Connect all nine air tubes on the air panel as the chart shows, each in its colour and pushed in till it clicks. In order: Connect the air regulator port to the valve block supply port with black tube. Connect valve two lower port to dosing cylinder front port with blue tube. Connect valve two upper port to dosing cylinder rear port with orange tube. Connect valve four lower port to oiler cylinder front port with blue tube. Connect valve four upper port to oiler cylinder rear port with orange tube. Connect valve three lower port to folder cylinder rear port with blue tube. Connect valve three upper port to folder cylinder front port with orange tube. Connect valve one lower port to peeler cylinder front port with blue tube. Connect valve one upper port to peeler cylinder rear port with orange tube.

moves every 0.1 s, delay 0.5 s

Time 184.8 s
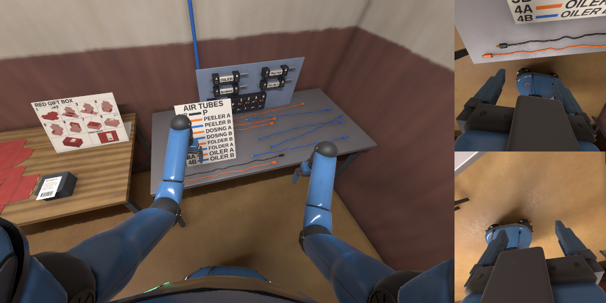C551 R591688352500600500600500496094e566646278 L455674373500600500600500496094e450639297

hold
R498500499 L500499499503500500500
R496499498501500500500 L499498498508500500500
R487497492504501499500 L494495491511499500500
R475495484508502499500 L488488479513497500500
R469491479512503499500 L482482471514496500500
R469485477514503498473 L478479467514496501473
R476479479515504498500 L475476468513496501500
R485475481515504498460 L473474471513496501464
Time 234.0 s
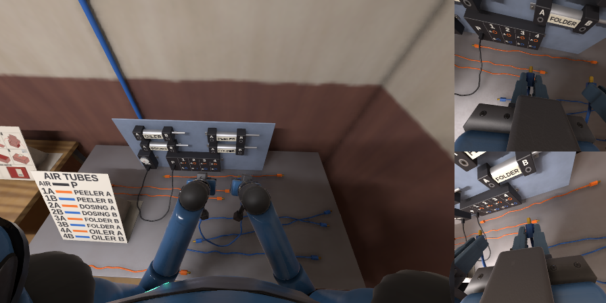C551 R511657336487575565598521496016e553656240 L478657337502577564600500496017e443656241

B500552500
B500549500
B500545500
B500539500
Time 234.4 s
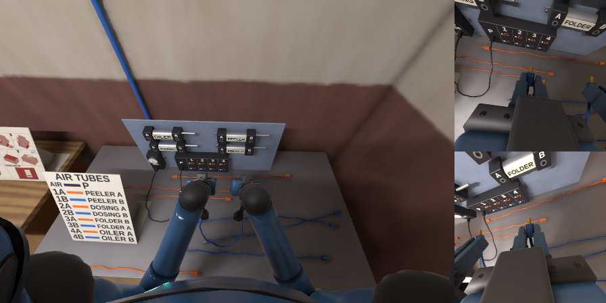C551 R510657335487575565598521496016e553656240 L478657337502577564600500496017e443656241

B500531500
B500521501
R504499499500500501500 B500511501
hold
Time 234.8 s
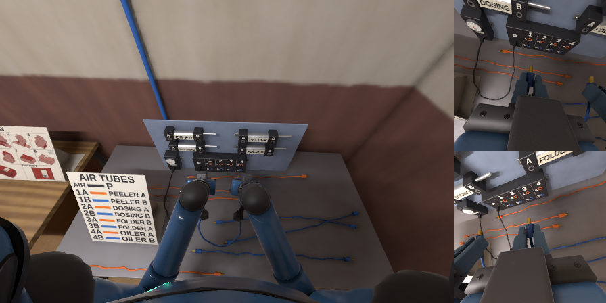C551 R511657336487575565598520496016e551656240 L478657337503577564600500496017e442656241

R504500500
hold
hold
hold
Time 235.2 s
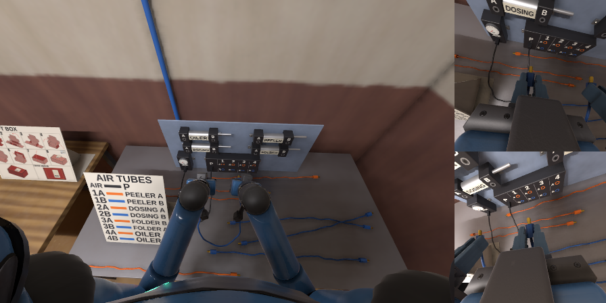C551 R511657335488575565598520496016e555656240 L479657337503577564600500496017e445656241

hold
hold
hold
R500508505 L502499504
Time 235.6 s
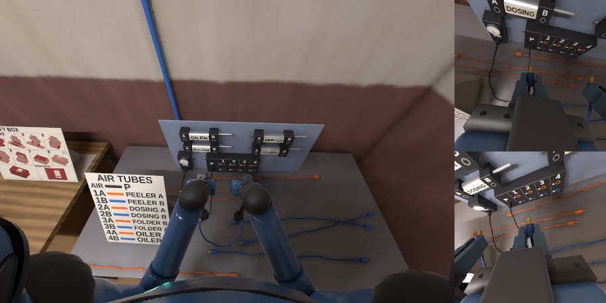C551 R511657336487575565598521496016e553656240 L478657337502577564600500496017e443656241

R497517511 L503499509
R496527516 L503501514
R496534520 L503503517
R497539521 L503506519
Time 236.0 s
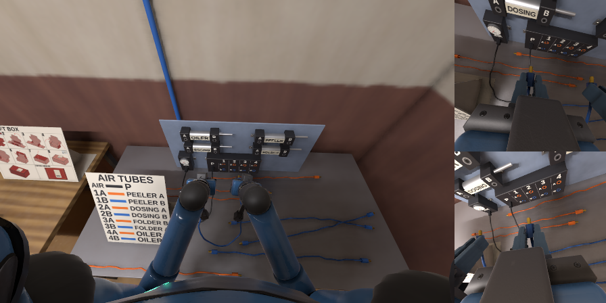C551 R511657336487575565598521496016e554656240 L478657337503577564600500496017e444656241

R498542519 L503509519
R499543518 L505509519501501500500
R498543518 L507509519
R496542519 L509508520
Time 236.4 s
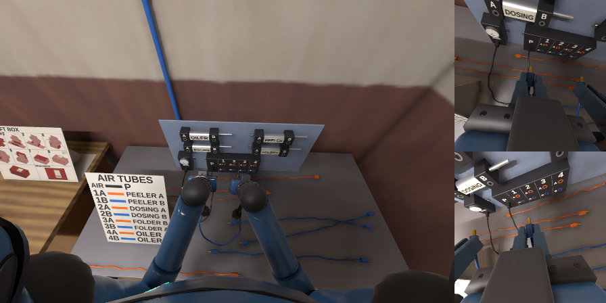C551 R510662339487575565598521496016e553656240 L479657340502577564600500496017e445656245

R494541520 L510508520
R495534521 L509509522
R497526522 L507509524
R498517521 L504509521
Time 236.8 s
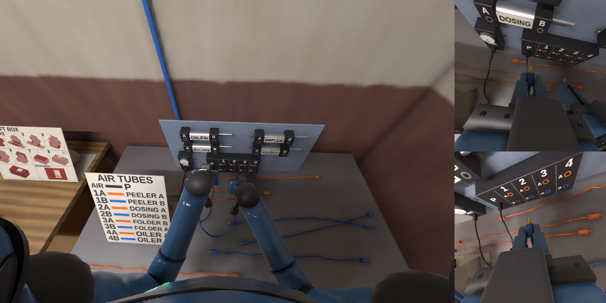C551 R509683349487575565598521496016e553656242 L481661349503577564600500495016e448656249

R498510516 L502507515
R499504508 L500503508
hold
hold
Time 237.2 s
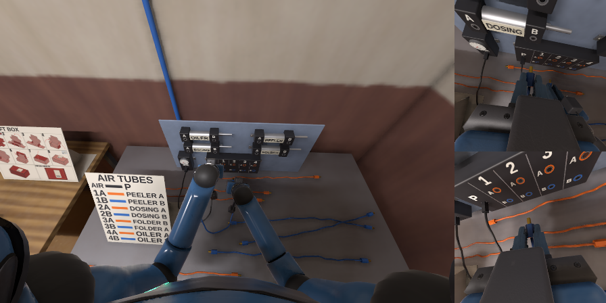C551 R507700358487575565598521496016e549655248 L485665359503577564600500495016e452655256

R500499500
hold
hold
R502500507 L498500507
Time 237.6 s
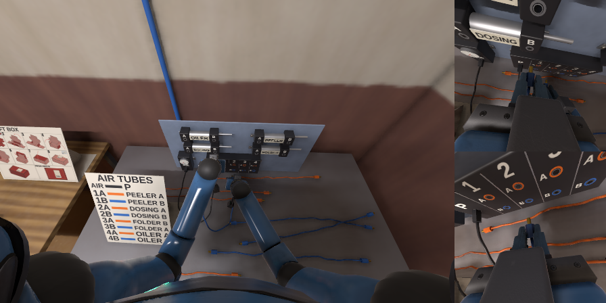C551 R506706365487575565598521496016e547654254 L486668366503577564600500495016e453654261

R504499514 L497499514499501500500
R505500517 L496499517
R504500516 L496499517
R503500513 L498499514500501500500
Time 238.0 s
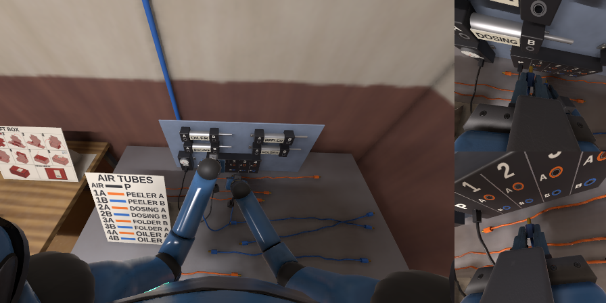C551 R506706365487575565598521496016e547654255 L486668366503577564600500495016e453654261

R501499509 L500499510
R501499508 L500499508
R501499507 L500499507
R500499506 L500500506
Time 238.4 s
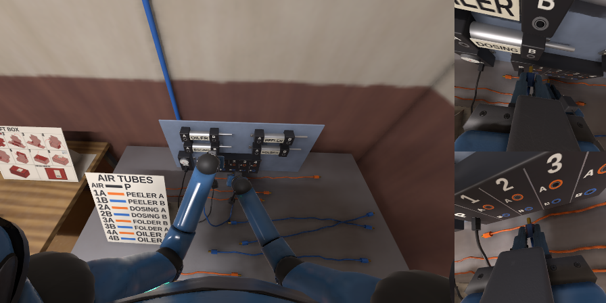C551 R507706370487575565598521496016e546653259 L485668371504577563600500494016e454653265

hold
hold
R500500503
hold
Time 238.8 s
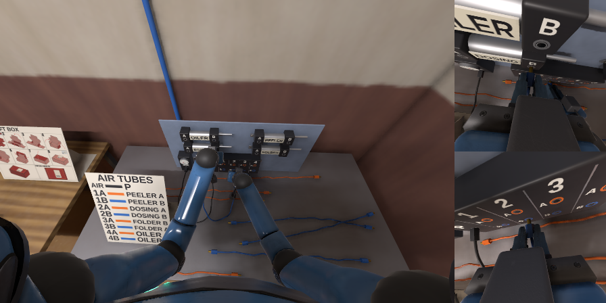C551 R508706375487575565598521496016e545652263 L484668376504577563600500493016e455652270

hold
R500500504 L500500503
R500500507501500500500 L500501506
R500501510502500500500 L501502510502500499500
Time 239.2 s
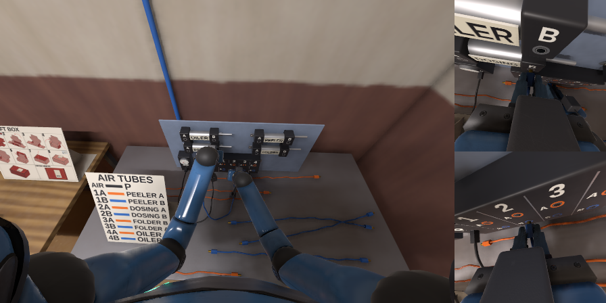C551 R508706376487575565598521496016e544652264 L484668377504577563600500493016e456651271

R500502513503500500500 L501502512503500499500
R500502515503501500500 L501503513503500500500
R500502516 L501503515
R500502513502500500500 L501503513502500500500
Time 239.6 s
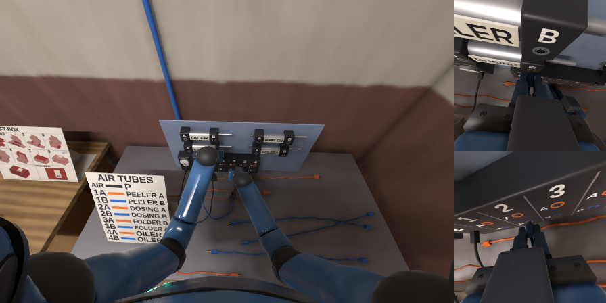C551 R508706376487575565598521496016e544652265 L484668378504577563600500493016e456651271

hold
hold
R500501508500500500500 L500501507500500500500
R500499503499500500500 L500500502498500500500
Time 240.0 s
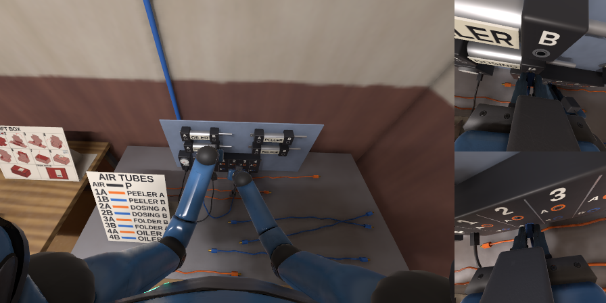C551 R508706380487574566598521496016e544651268 L484668381504576565600500493016e456651274

R500499500499500500500 L500500500
R500499499 L500500499
L500500499
hold
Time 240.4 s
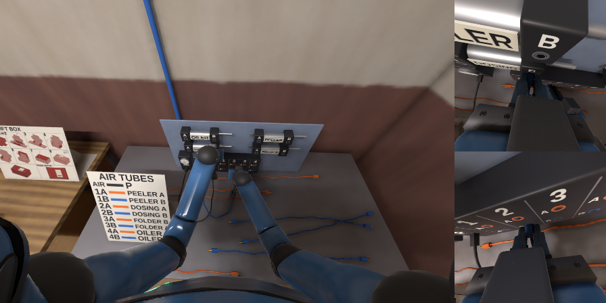C551 R508706380487574566598521496016e544651269 L484668382504576565600500493016e456651274

hold
hold
R500499499
R500499497
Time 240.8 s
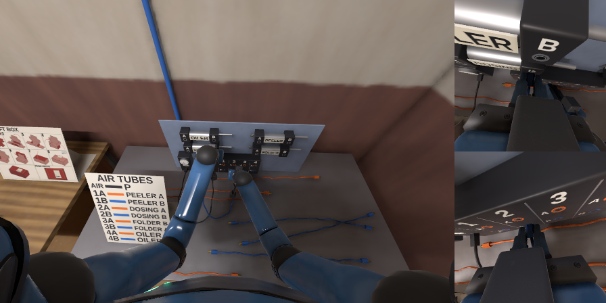C551 R508706377487575565598521496016e544652265 L484668378504577563600500493016e456651271

hold
hold
R499499497500500500511 L500500498499500500511
hold
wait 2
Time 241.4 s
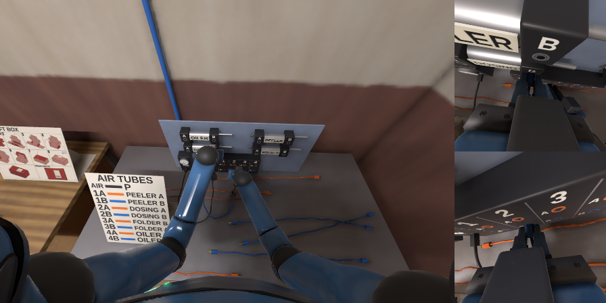C551 R508706377487575565598521496016e544652265 L484668378504577564600500493016e456651271

hold
hold
R501497495 L500497496
R502493486 L500492487
R502486477 L498487477
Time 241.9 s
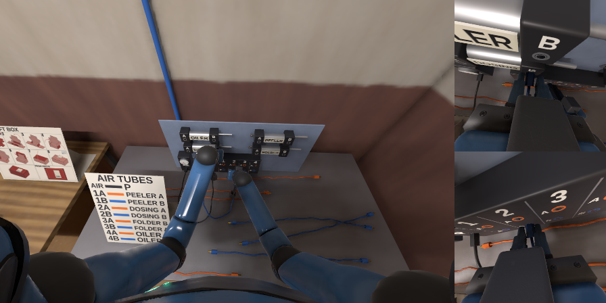C551 R508706377487575565598521496026e544652265 L484668378504577563600500493028e456651271

R502478470500501500500 L495484470
R503470467499502500500 L492484466
R504465468499503499500 L488487466
R507464469498506498500 L486491467500499500500
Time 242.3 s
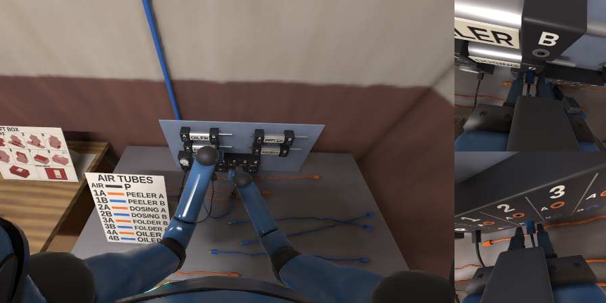C551 R508705375487575565598521496027e544652263 L484667377504577563600500493027e456651270

R512465468497508498500 L486495469499498500500
R519467467496510498503 L488498469498498500503
R524470466495512497500 L489500469498497500500
R528473466495514497504 L489503469498496500504
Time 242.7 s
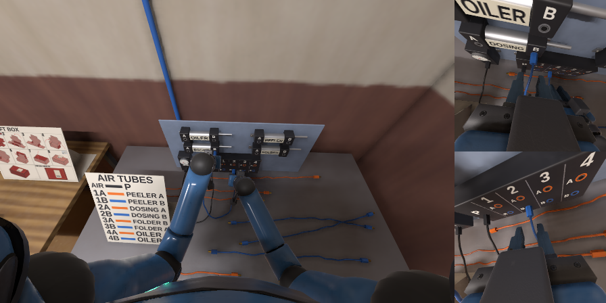C551 R509696364488575565598521494027e548655252 L482661365504577563600500493027e453654263

R531476465495515497500 L489504470498495500500
R533480466494516496500 L489504473498495500500
R534485468494516496500 L489505475498496500500
R535490469494516496500 L487505477498496501500
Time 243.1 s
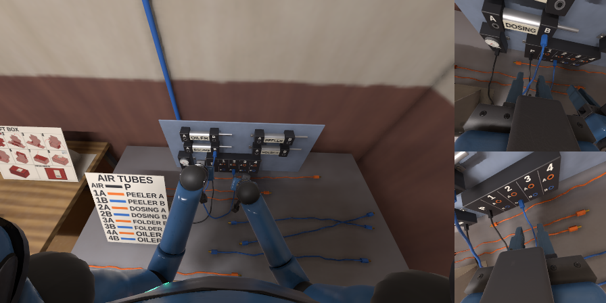C551 R516679347499578562596517480027e552656243 L476658349503578562600500496029e449655251

R536493470494517496500 L487505479498496501500
R532496475494515496500 L489504483498496500500
R524498482495511497500 L492503487498497500500
R515499489497507498500 L495502493
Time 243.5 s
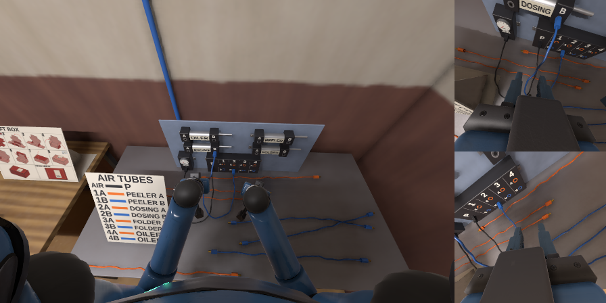C551 R530669332516583554590510458031e555656238 L471660336499580560600499503031e444656241

R506500496 L498501498499499500500
hold
R500500500500501500500 L500500500500500500500
hold
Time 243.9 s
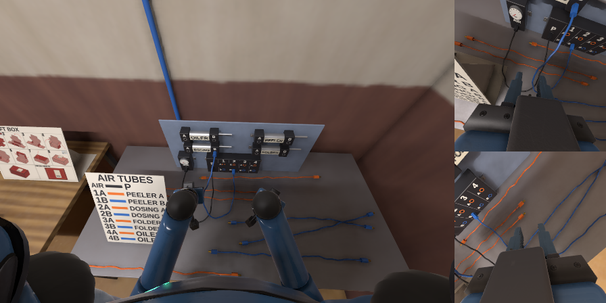C551 R543666321529585543580503440031e557655234 L466662328495581558600500508031e440655232

hold
R500500500
hold
R500501502
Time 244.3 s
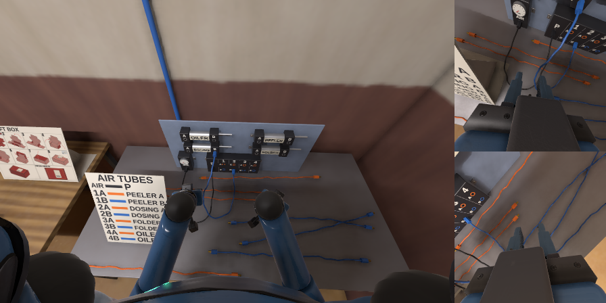C551 R547666318533586539576500435031e557655232 L465663326494582557600500510031e439654230

hold
hold
hold
R499501506501505500500
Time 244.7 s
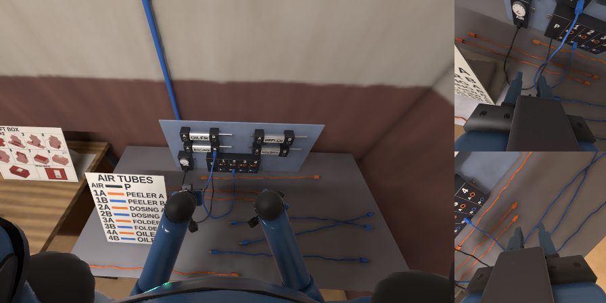C551 R547666318533586539576500435031e557655233 L465663326494582557600500510031e439654230

R497503513502511501500
R495505518503514502500
R494507519503516502500
R494510519503516503500
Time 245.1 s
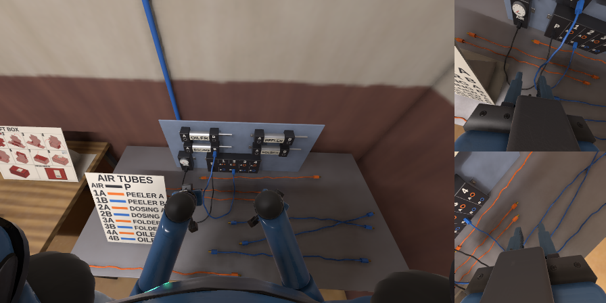C551 R546666318533586539576500435031e557655233 L465663326494582557600500510031e439654230

R495512519503516503500
R495514518502516503500
R494516517501516503500
R494519517500516503500
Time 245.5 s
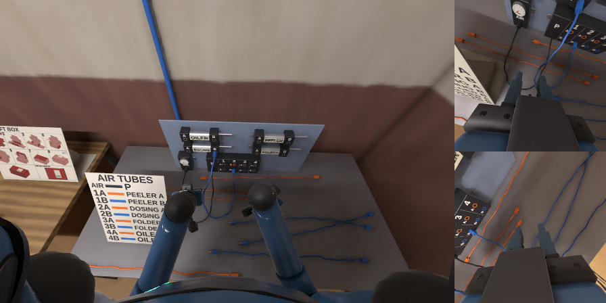C551 R545668324538585536563504423031e554656239 L465663326494582557600500510031e439654230

R495521517499516503500
R495524515498515502500
R495526512496515501500
R496527510495515500500
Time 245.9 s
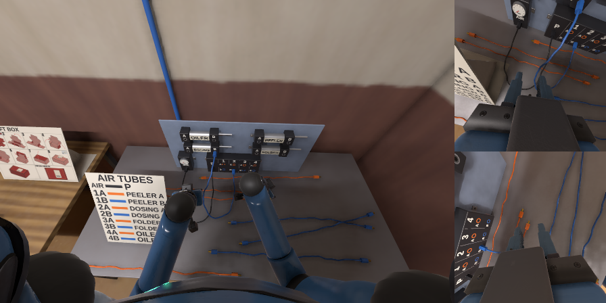C551 R542674332543586528541509409031e549655249 L465663326494582557600500510031e439654230

R497529508494514500500
R497532507496513500500
R497534507499511501500
R498528505500507501500
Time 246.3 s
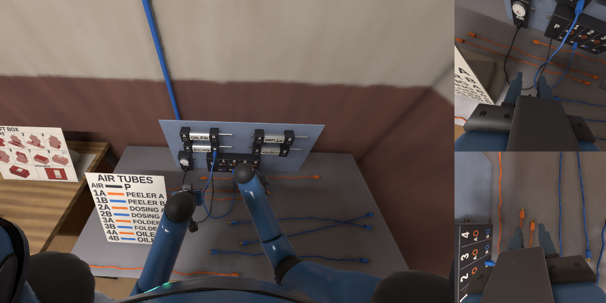C551 R541683339545588517521508402031e545653259 L465663326494582557600500510031e439654230

R498519502500504501500
R499510501
hold
hold
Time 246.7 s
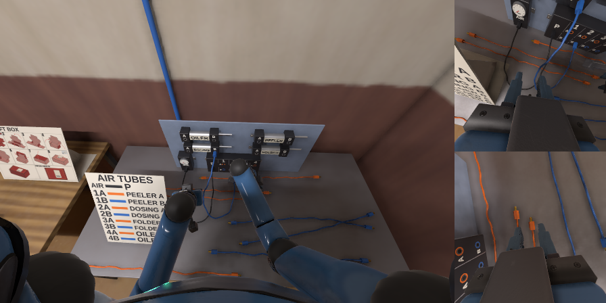C551 R539696343548588499498500400031e541650269 L465663326494582557600500510031e439654230

hold
hold
R502507499500499495500
R504515498499499489500
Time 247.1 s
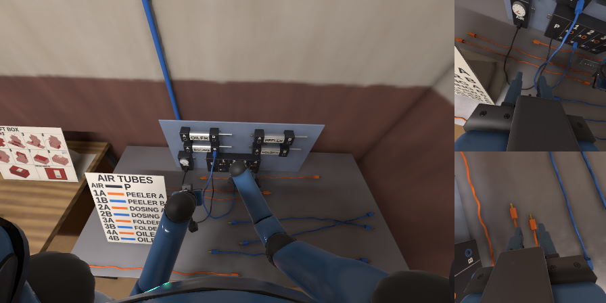C551 R538706344547588495490500400031e540648273 L465663326494582557600500510031e439654230

R504519498499498487500
R504520498499498488500
R503517498500498492500
R502514499500499497500
R502512499
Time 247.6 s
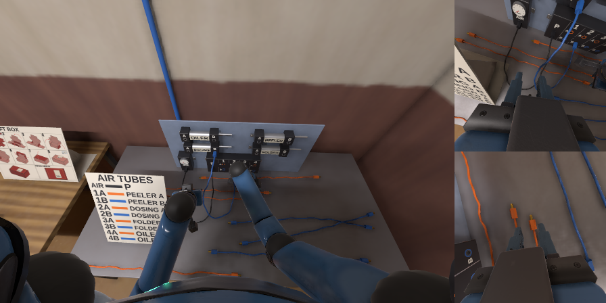C551 R539707344549587496491500400031e540648273 L465663326494582557600500510031e439654230

R502511499500500500500
R501507500
hold
hold
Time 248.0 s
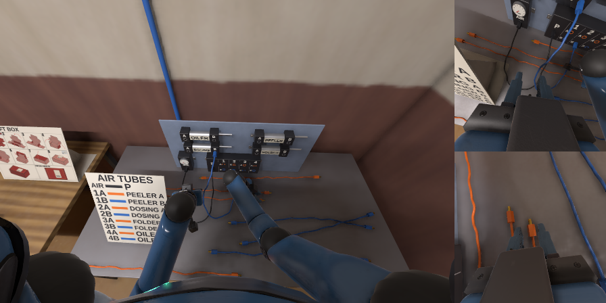C551 R541715343564577496494500400031e536646277 L465663326494582557600500510031e439654230

R500500499500500500469
R500500499
hold
hold
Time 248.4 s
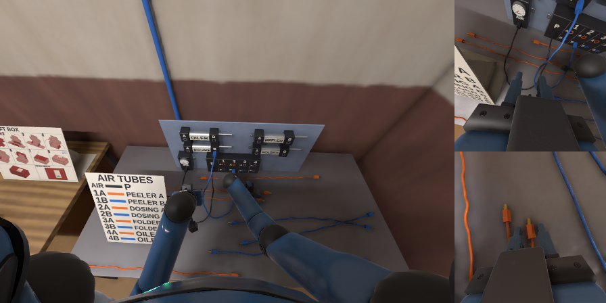C551 R541720343564576496494500400031e535645279 L465663326494582557600500510031e439654230

hold
hold
hold
hold
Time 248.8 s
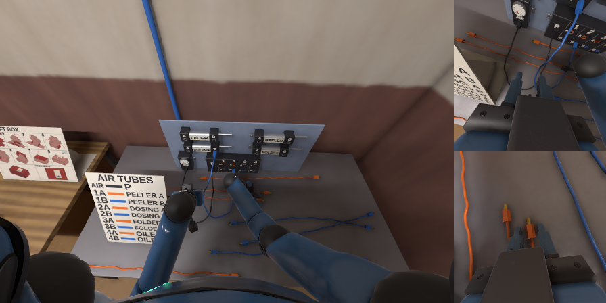C551 R541720343564577496494500400031e535645279 L465663326494582557600500510031e439654230

R502489500
R505477499 L499499500500499500500
R516470496500501499500 L499497500500497500500
R527465493500503497500 L499496500500495500500
R533463491499504497500 L500495500499494500500
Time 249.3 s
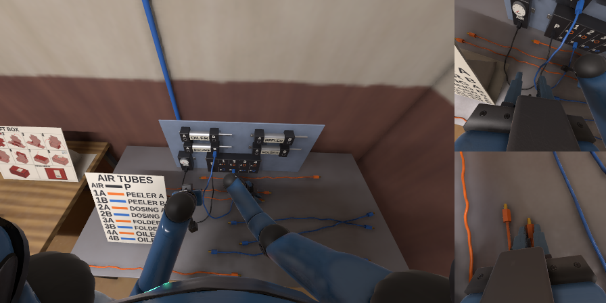C551 R541720343564577496494500400016e535645279 L465663326494582557600500510031e439654230

R536464489499503497500 L500496501499494500500
R538466487500502497500 L501499502499494499500
R538467485502501496500 L503501502499494499500
R539469483503501496500 L506503502499494500500
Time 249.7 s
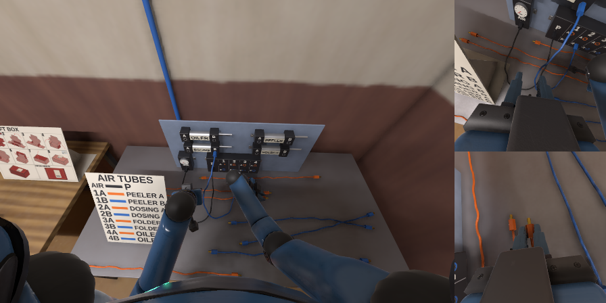C551 R544712343564577496494500400016e538648274 L465662326493582557599500512031e439654231

R540471481502501496500 L508506501500494500500
R540472479501501496500 L508508502500494500500
R540474477501502495500 L509510503499495500500
R541476475500503495500 L510510503499495500500
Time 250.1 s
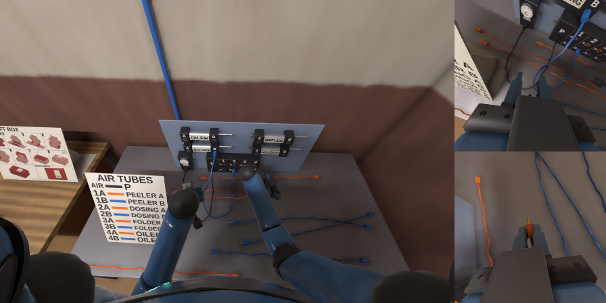C551 R561694337567574494489501401016e545651266 L465661327488583554598499522031e441655234

R541478474498504495500 L509509502499494500500
R542480473497506496500 L508507502499494499500
R542481473496507497500 L506506502499494499500
R542483472496508497500 L504504502499493500500
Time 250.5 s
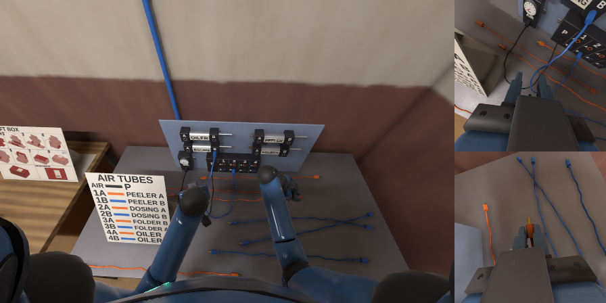C551 R579681329570571495488505401016e551654256 L468664328483583553595499531031e442655238

R542485472496508497500 L503502502499493500500
R542486473497506497500 L501501501499493499500
R542487473499504497500 L500500501500493499500
R541488473499503497500 L499499501500493500500
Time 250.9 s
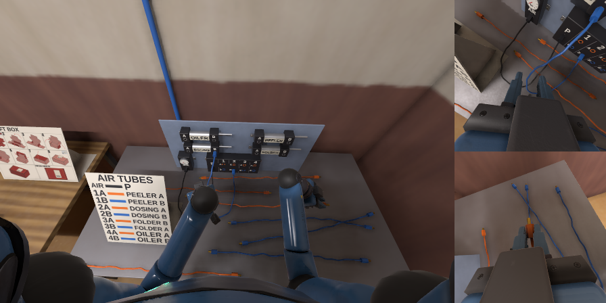C551 R597672317573567488481504402016e553655248 L472668329479584550592499539031e444656241

R538490475499503497500 L498498501499493500500
R530493481 L499498501499495500500
R521495488500501499500 L499499501499496500500
R510497494 L499499500
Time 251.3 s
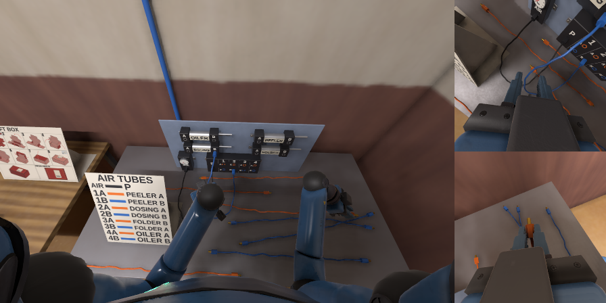C551 R616665305574564478471500404016e555656246 L473669330475585546587499549031e446656245

hold
R500500500
hold
L500500500
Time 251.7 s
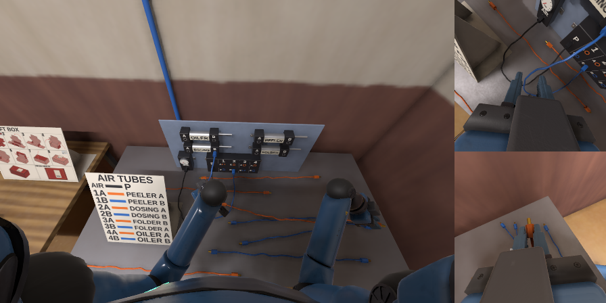C551 R631662295575562475468500405016e555656243 L472668330470586543582500557031e448656248

B497495500
B491485500
R502500499500500500500 B485476500
B483471500
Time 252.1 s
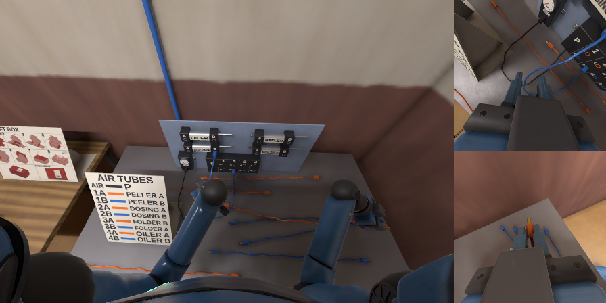C551 R633661294575561475468500405016e555656243 L472668330470586542581500558031e449656248

B483471499
B485475499
B489483500
hold
